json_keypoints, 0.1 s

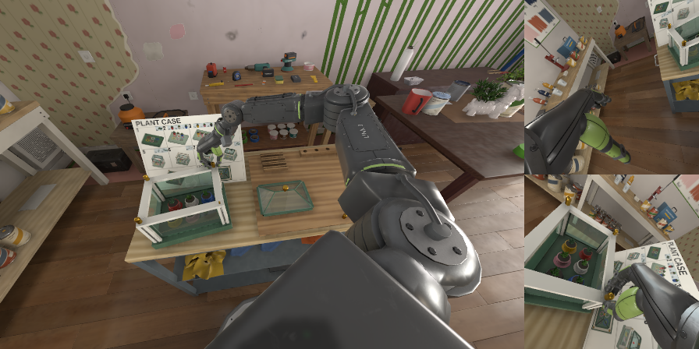R 563 -200 170, 0 -1 -100, 61 79 -1, 16, tips 15 31 124, 24 62 125, 6 62 124, -10 42 60, -21 40 55. L 279 425 344, 0 0 -100, -100 0 0, 96, tips 15 12 123, 21 -106 124, 4 -106 125, -13 -107 122, -28 -104 102. Base. Head -39 48. Camera 83 -49 625, 53 -42 -74, -63 -78 0
{"right": {"points": [562.3, -198.3, 289.9, 552.0, -213.6, 170.0, 573.7, -185.5, 169.8], "thumb": [14.8, 31.2, 124.5], "index": [23.9, 61.7, 125.3], "middle": [5.7, 61.8, 124.4], "ring": [-10.0, 41.5, 60.4], "little": [-21.3, 40.3, 54.8]}, "left": {"points": [279.2, 425.7, 464.1, 221.1, 425.4, 344.2, 337.1, 425.5, 344.1], "thumb": [15.0, 12.0, 123.1], "index": [21.1, -105.6, 124.2], "middle": [4.0, -106.2, 125.3], "ring": [-12.6, -106.9, 121.5], "little": [-28.2, -104.4, 102.2]}, "base": [0.0, 0.0, 0.000], "head": [-0.676, 0.831]}

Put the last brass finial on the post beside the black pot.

{"right": {"points": [562.3, -198.3, 290.3, 549.8, -216.4, 170.4, 576.0, -182.5, 170.2], "thumb": [14.8, 28.2, 124.5], "index": [23.9, 65.9, 125.5], "middle": [5.7, 65.8, 125.3], "ring": [-10.0, 41.6, 62.0], "little": [-21.3, 38.3, 57.8]}, "left": {"points": [279.1, 425.5, 464.2, 221.0, 425.4, 344.2, 337.0, 425.4, 344.1]}}
